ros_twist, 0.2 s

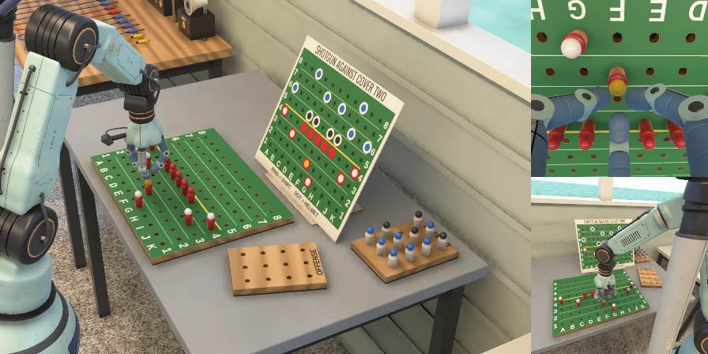R 230 340 90, 1 3 -100, 24 97 3, 15, tips 0 -18 144, 13 7 143, -13 7 143. Base. Camera 190 -1247 1092, 17 82 -55, 98 -20 1

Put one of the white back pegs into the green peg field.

twist: {linear: {x: -0.003, y: -0.001, z: 0.110}, angular: {x: 0.00, y: 0.00, z: 0.00}}
gripper: {position: 0.022}
thumb: {thumb_x: 0.000, thumb_y: -0.016, thumb_z: 0.008}
index: {index_x: 0.018, index_y: 0.013, index_z: 0.010}
middle: {middle_x: -0.023, middle_y: 0.013, middle_z: 0.010}
cmd_vel: {linear: {x: 0.000, y: 0.000}, angular: {z: 0.00}}
